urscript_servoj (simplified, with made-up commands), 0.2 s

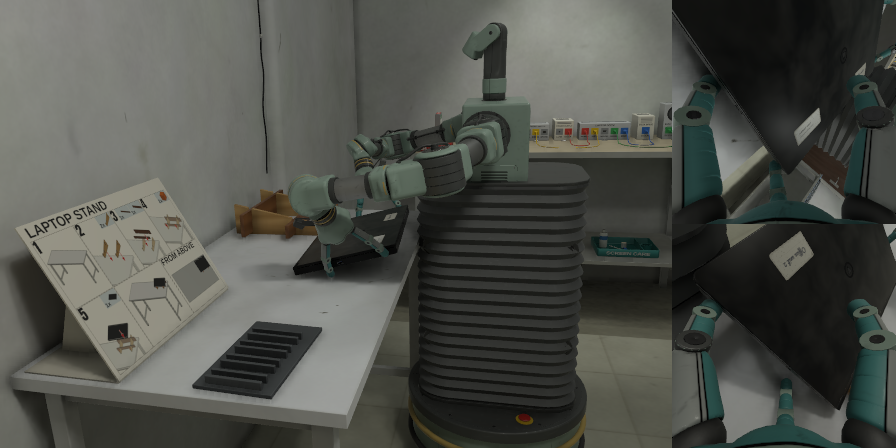R joints 73 27 -80 113 120 -69 78, 365 67 815, -28 65 -70, 94 34 -6, 142, tips 0 -81 147, 71 41 146, -68 43 148. L joints 80 82 -90 88 -82 111 -104, 347 414 818, -22 -68 -70, 40 -71 57, 142, tips 0 82 147, 71 -40 147, -69 -57 143. Torso joints 223. Base. Camera 23 1706 1245, 26 -93 -27, -97 -26 -5
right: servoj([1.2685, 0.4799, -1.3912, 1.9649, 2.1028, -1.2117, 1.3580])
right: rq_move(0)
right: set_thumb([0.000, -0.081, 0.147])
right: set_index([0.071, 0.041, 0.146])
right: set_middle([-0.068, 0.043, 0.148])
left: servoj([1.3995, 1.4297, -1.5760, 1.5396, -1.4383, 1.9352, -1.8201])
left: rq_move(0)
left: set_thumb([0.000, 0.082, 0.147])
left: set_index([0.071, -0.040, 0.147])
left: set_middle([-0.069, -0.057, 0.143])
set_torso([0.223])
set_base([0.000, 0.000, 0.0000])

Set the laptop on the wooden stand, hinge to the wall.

right: servoj([1.2473, 0.4572, -1.3692, 1.8815, 2.2339, -1.2038, 1.3451])
right: rq_move(24)
right: set_thumb([0.000, -0.056, 0.152])
right: set_middle([-0.074, 0.037, 0.146])
left: servoj([1.3966, 1.3734, -1.5872, 1.4706, -1.4268, 2.0383, -1.8166])
left: rq_move(9)
left: set_index([0.071, -0.041, 0.147])
left: set_middle([-0.060, -0.010, 0.151])
